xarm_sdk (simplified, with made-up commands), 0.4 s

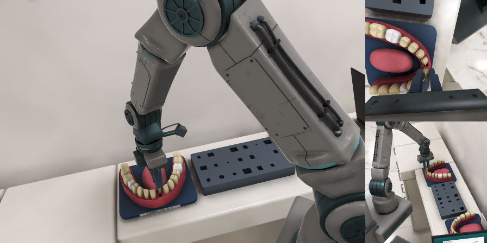R 507 -1 102, 1 1 -100, -85 52 0, 15. Base. Camera 77 379 627, 54 -66 -52, -81 -58 -11
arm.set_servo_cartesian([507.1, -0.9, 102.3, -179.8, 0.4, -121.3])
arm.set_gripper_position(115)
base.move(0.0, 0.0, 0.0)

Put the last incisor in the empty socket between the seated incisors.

arm.set_servo_cartesian([507.1, -0.3, 65.0, -179.7, 0.5, -121.3])
arm.set_gripper_position(0)
base.move(0.0, -0.1, 0.0)
